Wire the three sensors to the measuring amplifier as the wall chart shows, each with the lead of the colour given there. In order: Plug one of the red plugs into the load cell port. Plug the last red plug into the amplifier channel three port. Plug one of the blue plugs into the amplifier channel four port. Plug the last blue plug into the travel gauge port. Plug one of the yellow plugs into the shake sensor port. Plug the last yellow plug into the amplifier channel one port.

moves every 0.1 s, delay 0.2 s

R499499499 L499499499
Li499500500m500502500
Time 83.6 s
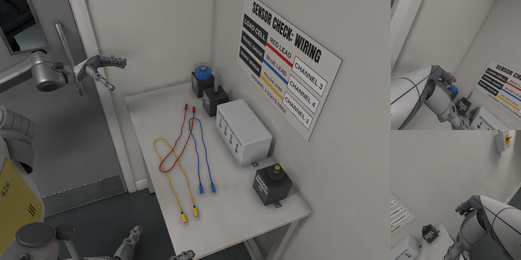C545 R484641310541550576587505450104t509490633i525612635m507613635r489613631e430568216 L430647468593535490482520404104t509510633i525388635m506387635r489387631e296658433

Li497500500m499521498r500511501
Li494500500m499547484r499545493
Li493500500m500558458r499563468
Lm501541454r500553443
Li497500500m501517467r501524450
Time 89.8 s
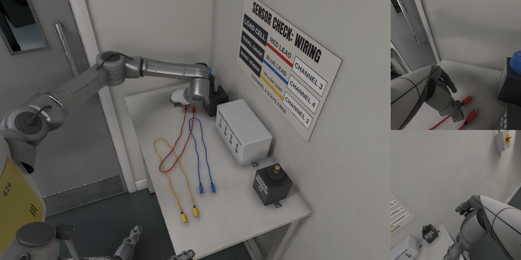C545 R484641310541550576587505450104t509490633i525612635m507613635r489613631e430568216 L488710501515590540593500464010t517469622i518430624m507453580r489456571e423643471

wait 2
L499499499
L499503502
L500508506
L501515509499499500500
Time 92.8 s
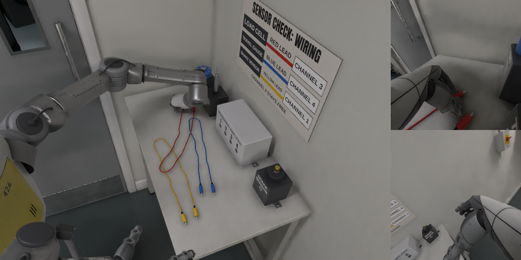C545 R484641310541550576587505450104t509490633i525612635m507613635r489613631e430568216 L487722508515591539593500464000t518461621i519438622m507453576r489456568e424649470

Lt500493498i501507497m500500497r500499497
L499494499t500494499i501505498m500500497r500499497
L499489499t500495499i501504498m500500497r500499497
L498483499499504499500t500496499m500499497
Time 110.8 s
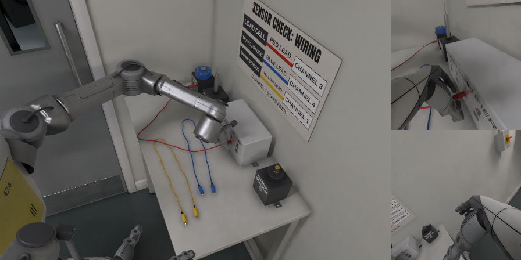C545 R484641310541550576587505450104t509490633i525612635m507613635r489613631e430568216 L530710440548588501527485405010t517468622i518430624m507453578r489456570e443645460

L481476490503502493500
L483479488503506494500
L488486486503512498500
L492491486503516500500
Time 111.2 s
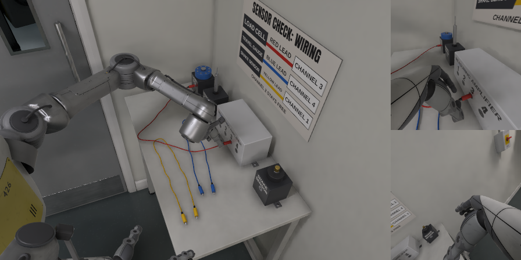C545 R484641310541550576587505450104t509490633i525612635m507613635r489613631e430568216 L524701436557582503524486404010t517468622i518430624m507453580r489457571e438641463

L494493486502518501500
L494494485502519502500
L494494485503519502500
L494494485503519501500
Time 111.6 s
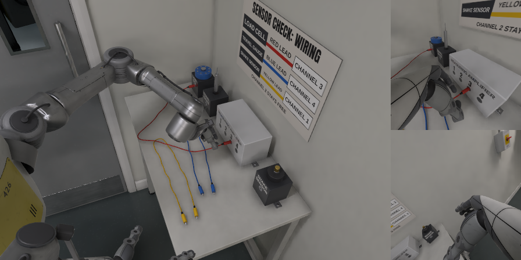C545 R484641310541550576587505450104t509490633i525612635m507613635r489613631e430568216 L520698430557582492500490400010t517468622i518430624m507453580r489457571e433636467

L494495485502518501500
L495496485502518501500
L496497484502518501500
L496498484503519501500
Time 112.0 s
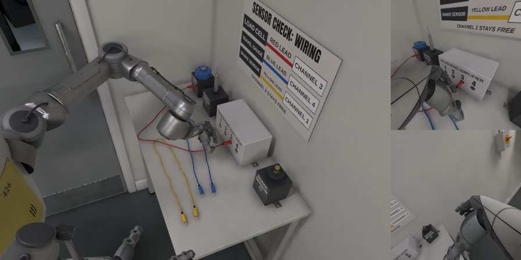C545 R484641310541550576587505450104t509490633i525612635m507613635r489613631e430568216 L518696423551584481473494404010t517468622i518430624m507453580r489457571e429633469

L496498484503519501500
L496499484502518501500
L497500484502518501500
L498501484502519501500
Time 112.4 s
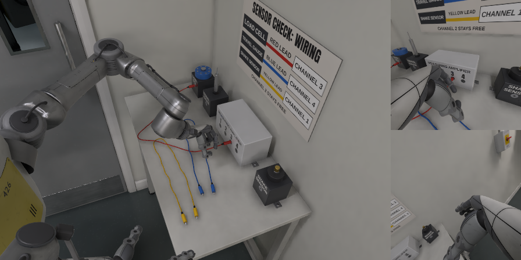C545 R484641310541550576587505450104t509490633i525612635m507613635r489613631e430568216 L517696416543586471448498415010t517468622i518430624m507453580r489457571e425631471

L498502484502519501500
L499503484503519501500
L500504484503518501500
L500506485502518501500
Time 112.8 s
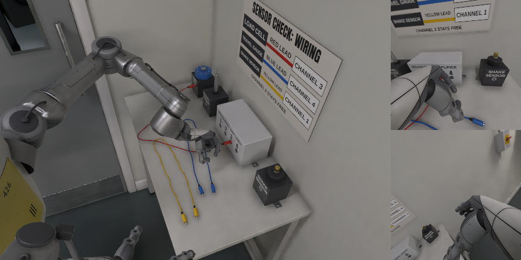C545 R484641310541550576587505450104t509490633i525612635m507613635r489613631e430568216 L515697409532588464426499433010t517468622i518430624m507453580r489457571e423630472

L500509488502518501500
L500513492502518501500
L501515495502519501500
L501515497502518501500
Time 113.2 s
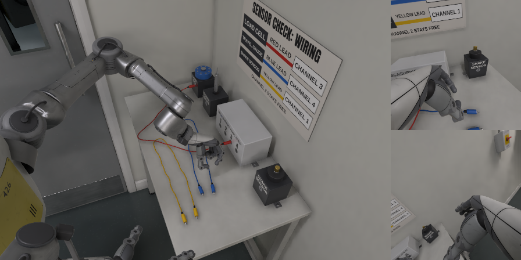C545 R484641310541550576587505450104t509490633i525612635m507613635r489613631e430568216 L515701403520590461411500455010t517468622i518430624m507453580r489457571e424630471

L500513497502516501500
L500511498502514501500
L500508499501510500500
L500505500500505500500
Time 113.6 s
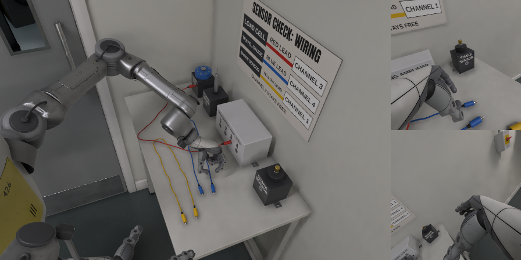C545 R484641310541550576587505450104t509490633i525612635m507613635r489613631e430568216 L515707402508592461402500480010t517468622i518430624m507453580r489457571e425631471

L499502500500502500500
hold
hold
hold
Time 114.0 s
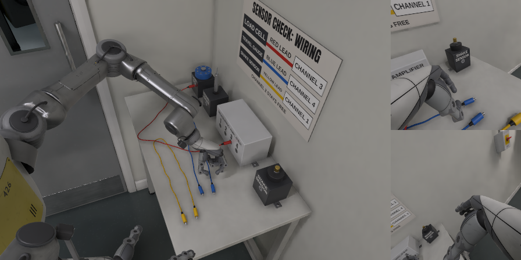C545 R484641310541550576587505450104t509490633i525612635m507613635r489613631e430568216 L516709402505592461401500487010t517468622i518430624m507453580r489457571e425632471

L499502496
L499506493
L499512489
L500516486
L500517487
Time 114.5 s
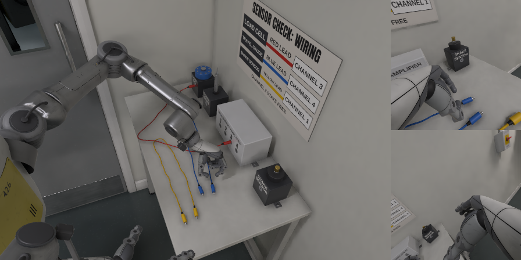C545 R484641310541550576587505450104t509490633i525612635m507613635r489613631e430568216 L516712400505592461401500487010t517468622i518430624m507453580r489457571e426633470

L500516490
L502512494e510507494
L504508497
L504505499
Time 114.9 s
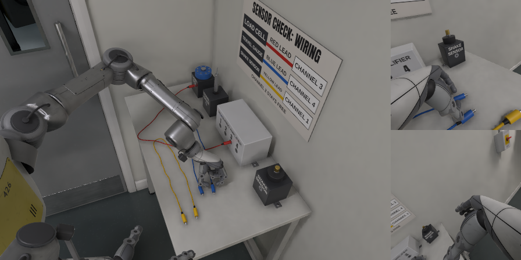C545 R484641310541550576587505450104t509490633i525612635m507613635r489613631e430568216 L516719396505592461401499487010t517468622i518430624m507453580r489457571e430639468

L501505499
L499503499
Lt500500501
hold
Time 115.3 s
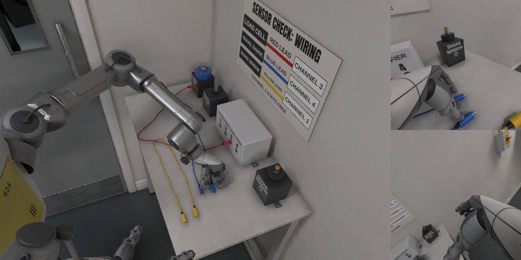C545 R484641310541550576587505450104t509490633i525612635m507613635r489613631e430568216 L518722395505592461401499487010t517468622i518430624m507453580r489457571e432640467

L498500500t500499500i500502500
Lt500496500i500505500
Lt501495500
Li501505500
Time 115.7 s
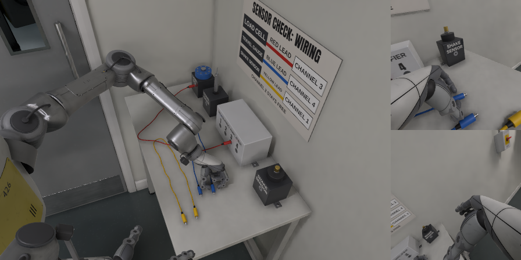C545 R484641310541550576587505450104t509490633i525612635m507613635r489613631e430568216 L517722395505592461401500487009t517467622i518431624m507453580r489457571e432640467

Lt501495500i501505500
Lt501495500
Lt500499499i500501499
Lt500496498i500504497m500500498r500500498
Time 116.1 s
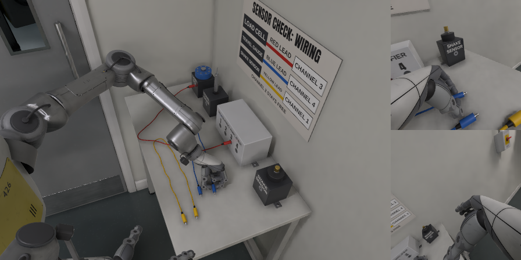C545 R484641310541550576587505450104t509490633i525612635m507613635r489613631e430568216 L517722396505592461401500487001t517463622i519437624m507453580r489457571e432640467

Lt500492497i501508496m500500496r500500497
L499498499t500494498i501506498r500500497
L499493499t500497499i500503499m500500496r500500497
L499488499t500497499m500500497r500500497
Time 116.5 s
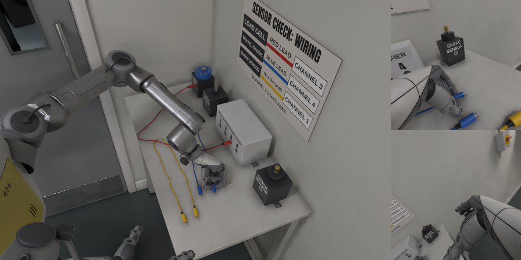C545 R484641310541550576587505450104t509490633i525612635m507613635r489613631e430568216 L517722396505592461401500487000t518462622i519438623m507453577r489457569e432640467

L499486499500495500500t500497499m500500497r500500497
L498485499499490500500t500497499m500500497r500499497
L498485501499485501500
L499484503499482501500t500495499i501504498m500499498r500499498
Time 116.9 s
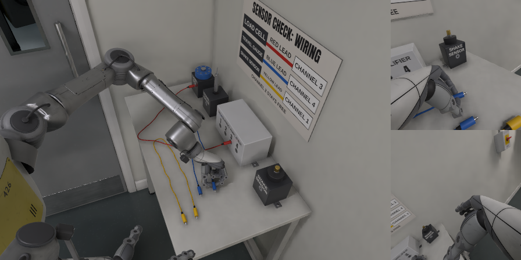C545 R484641310541550576587505450104t509490633i525612635m507613635r489613631e430568216 L517718396507592461402500482001t518462622i519437623m507453573r489457565e432639468

L499485505499481501500t500494499i501505498m500499498r500499498
L499486506499481501500t500493498i501506497m500499498r500499498
L499487508499481501500t500493497i501507497m500499498r500499498
L499489510499481501500t500492497i501508496m500499498r500499498
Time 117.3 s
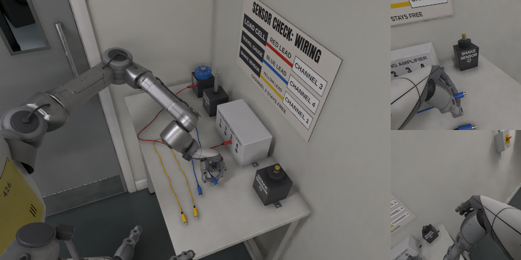C545 R484641310541550576587505450104t509490633i525612635m507613635r489613631e430568216 L517711398516591462410497457000t518462622i519437623m507452570r489455562e431638468

L500491512499481501500t500492497r500499499
L500492512499481501500t500491497i501509496
L500494512499481501500t500491497
L500495512499481501500t500491497
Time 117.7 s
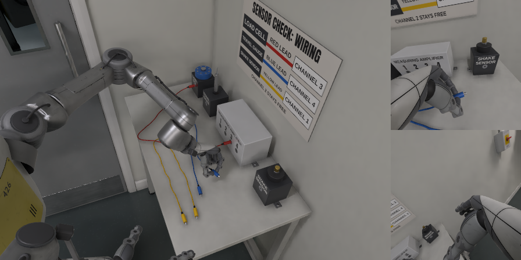C545 R484641310541550576587505450104t509490633i525612635m507613635r489613631e430568216 L518707403525590465426495433000t518461622i519438623m507451568r489454560e431638468

L500495513499481501500t500491497
L500496514499481501500t500491497
L500498513499481501500t500491497
L500498513499481502500t500491497
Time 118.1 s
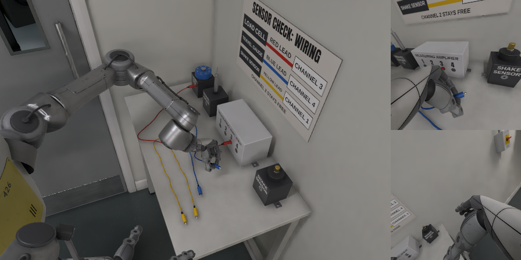C545 R484641310541550576587505450104t509490633i525612635m507613635r489613631e430568216 L519705409533590471447492415000t518461622i519438623m507451568r489454561e433639466

L501499513499481502500t500491497
L502500513499481501500t500491497
L503501512499481501500t500491497
L504502512499481501500t500491497
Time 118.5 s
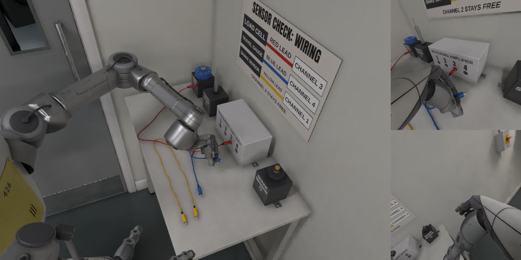C545 R484641310541550576587505450104t509490633i525612635m507613635r489613631e430568216 L519705415538590479474489404000t518461622i519438623m507451568r489454561e436640465

L505503511499481501500t500491497
L506504510499481501500t500491497
L508506509499481501500t500491497
L508507507499481501500t500491497
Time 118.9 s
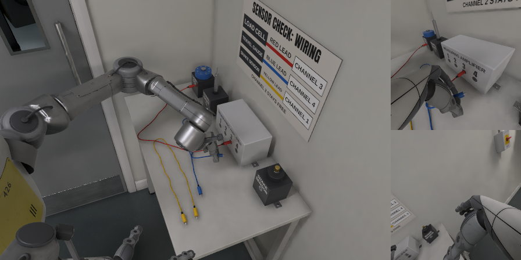C545 R484641310541550576587505450104t509490633i525612635m507613635r489613631e430568216 L522706421542590489502487401000t518461622i519438623m507451568r489454561e441643461

L507507505499483501500t500491497
L506506503500486501500t500491497
L504504501500490500500t500491497
L502502500500494500500t500491497
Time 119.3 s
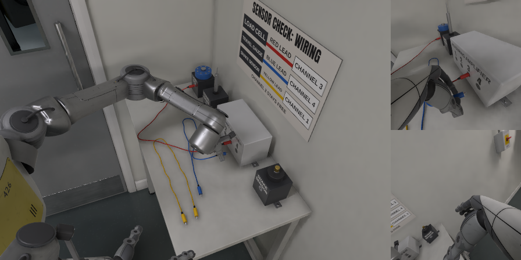C545 R484641310541550576587505450104t509490633i525612635m507613635r489613631e430568216 L525710425542591498528485405000t518461622i519438623m507451568r489454561e447647456

L500501500500497500500t499493497i501507497
Lt499496498i501504498
L499499500t499497499i500503499
Lt499497499m500501501r500500501
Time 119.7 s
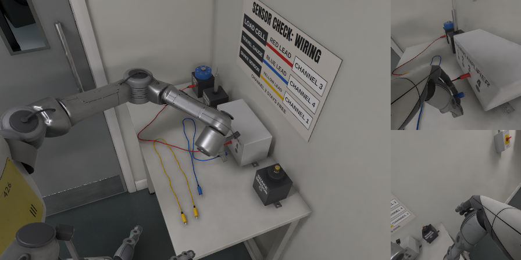C545 R484641310541550576587505450104t509490633i525612635m507613635r489613631e430568216 L527711425542591501536485408000t518461622i519438623m507451568r489454561e450649453

Lt499496499m500501502
Lt499496499i501504498r500501502
Lt499496499
L499498500t499496499
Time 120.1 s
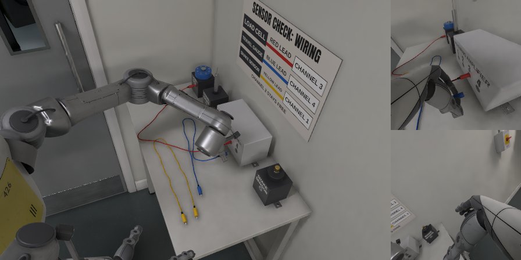C545 R484641310541550576587505450104t509490633i525612635m507613635r489613631e430568216 L527711425542591501536485408001t518462622i519437624m507452569r489454561e450649453

Lt499496499
L499499500t499496499
Lt499496499
Lt499496498
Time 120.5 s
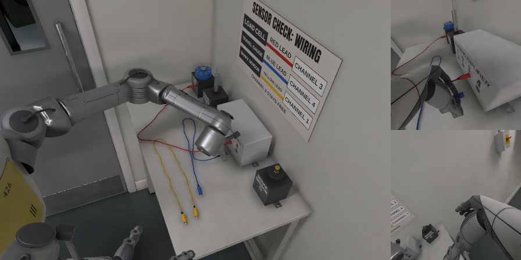C545 R484641310541550576587505450104t509490633i525612635m507613635r489613631e430568216 L527711425542591501536485408001t518462622i519438623m507452570r489455563e450649453

L500499500t500493497i501506497
L503498501500499501500t500490496i502509496r500499499
L508498502t500490497m500499499
L512499504499499502500t499491497i501509496m500499498r500499498
L513499504499499502500t500491497
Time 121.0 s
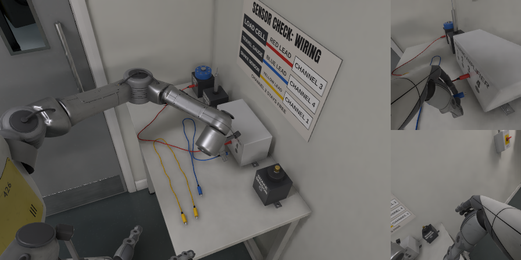C545 R484641310541550576587505450104t509490633i525612635m507613635r489613631e430568216 L527711426541591502537485408000t518461622i519438623m507452570r489454562e450649453

L511498504t500491497
L507498503t500489496i502511495
L504499501t500491497i502509496
L502499501t500491497
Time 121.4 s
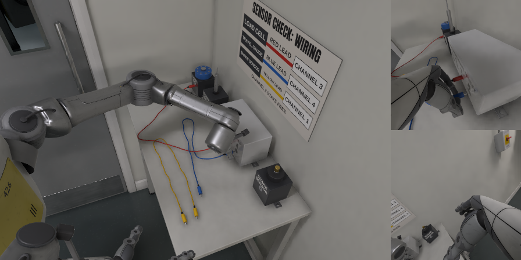C545 R484641310541550576587505450104t509490633i525612635m507613635r489613631e430568216 L533711428538592501538485409000t518461622i519438623m507451568r489453561e453649450

Lt500491497
L501499500t499491497
L502499500t500489496i502511495
L502499501t500487495i502513493
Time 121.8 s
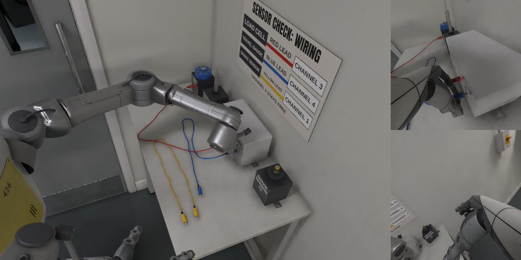C545 R484641310541550576587505450104t509490633i525612635m507613635r489613631e430568216 L534711428539592501538485409000t518461622i520438623m507451568r489453561e453648449

L503499501t500484494i502515492
L505499501t501483493i503517490
L506499502t501481492i504519489
L507500503t501480491
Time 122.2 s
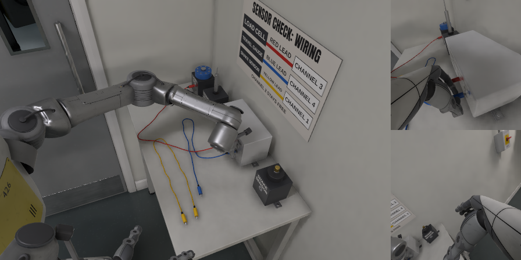C545 R484641310541550576587505450104t509490633i525612635m507613635r489613631e430568216 L535711429539592501538485409000t518461622i519439623m507451568r489453561e454648449

L507500503t501480491i504519489
L506500503t501480491
Lt501480492
Lt502480492
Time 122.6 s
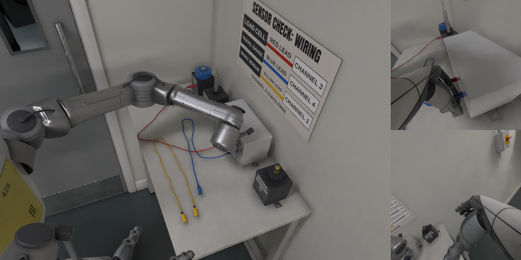C545 R483641310541550576587505450104t509490633i525612635m507613635r489613631e430568216 L536711429539592501538485409000t518460621i519439623m507451568r489453561e455649448

Lt502480492
Lt502480492
L503500502t502480492
L501500501t502480491
L499500500t502480491
L497500500t502480491
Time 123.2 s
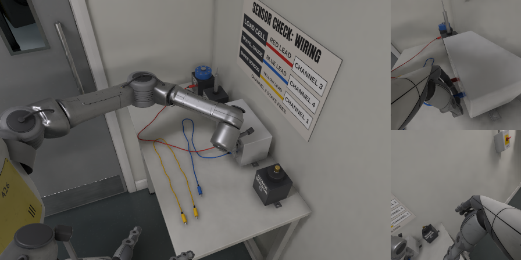C545 R483641310541550576587505450104t509490633i525612635m507613635r489613631e430568216 L537711429539592501538485409000t518460621i519439623m507451568r489453561e455649448

L496500499t502480492
Lt502480492
Lt502480491
Lt502480491
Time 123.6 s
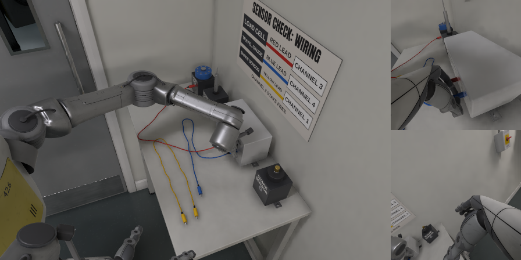C545 R484641310541550576587505450104t509490633i525612635m507613635r489613631e430568216 L536711429539592501538485409000t518460621i519439623m507451568r489453561e454648449

Lt502480491
L499498499t502480491
Lt502480491
Lt502480491
L498499500t502480491
L499499499t502480491
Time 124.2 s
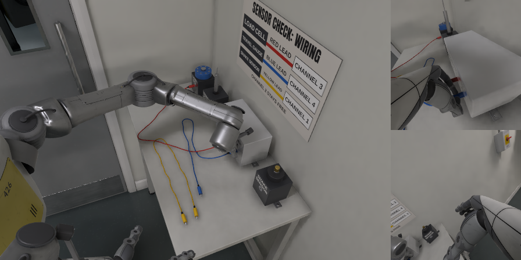C545 R484641310541550576587505450104t509490633i525612635m507613635r489613631e430568216 L536711429539592501538485409000t518460622i519439623m507451568r489453561e454648449

Lt502480491
Lt502480491
Lt502480491
Lt501486495i502514493
Lt501496498i501504498
Lt500501500i501500500
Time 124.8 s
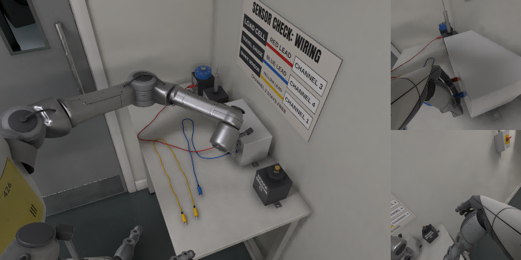C545 R484641310541550576587505450104t509490633i525612635m507613635r489613631e430568216 L536711429539592501538485409000t518460621i519439623m507451568r489453561e454648448

Li500499500
Lt500501500
Li500500499
Lt500503500i500497500
Lt499506500i499494500m500501504r500501503
Lt499506500i499493500m500502507r500501506
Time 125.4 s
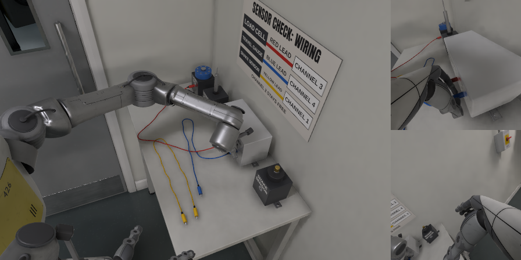C545 R484641310541550576587505450104t509490633i525612635m507613635r489613631e430568216 L536711429539592501538485409002t518463622i519437623m507451568r489453561e454648448

Lt499503500i499496500m500502508r500501506
L498497500i500499500m499500507r500501506
L494494499501500498500m499500505r500502505
L489490497501499496500
